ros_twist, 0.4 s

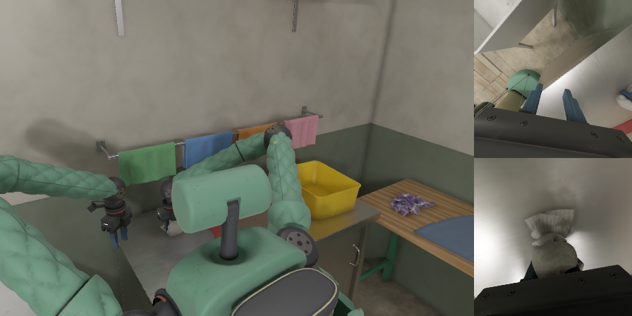R 752 -235 12, 0 0 -100, -12 -99 0, 30. L 619 46 161, 0 0 -100, 52 -85 0, 40. Base. Camera -437 406 948, 70 -59 -40, -64 -77 3

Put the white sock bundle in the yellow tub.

right_twist: {linear: {x: -0.001, y: -0.001, z: -0.001}, angular: {x: 0.00, y: 0.00, z: 0.00}}
right_gripper: {position: 0.020}
left_twist: {linear: {x: 0.000, y: 0.000, z: 0.000}, angular: {x: 0.00, y: 0.00, z: 0.00}}
left_gripper: {position: 0.040}
cmd_vel: {linear: {x: 0.000, y: 0.000}, angular: {z: 0.000}}
